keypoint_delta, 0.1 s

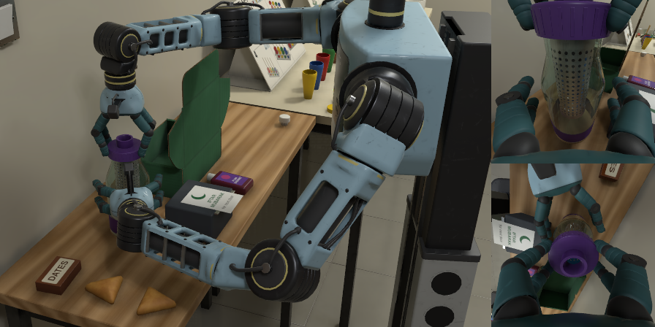R -233 623 1200, 0 100 0, -100 0 2, 56, tips 19 -35 130, 19 37 131, -19 37 131, -19 -35 131. L -229 716 1184, -22 21 95, 98 0 22, 112, tips 19 64 131, 19 -64 131, -19 -64 131, -19 64 131. Base. Camera 827, 1 48 88, 100 -2 0

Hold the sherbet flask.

R499501500486499500516500500t499523494i501463488m501463488r501534490 L497500514503500502495500499t500500500i500500500m500500500r500500500 B500500500
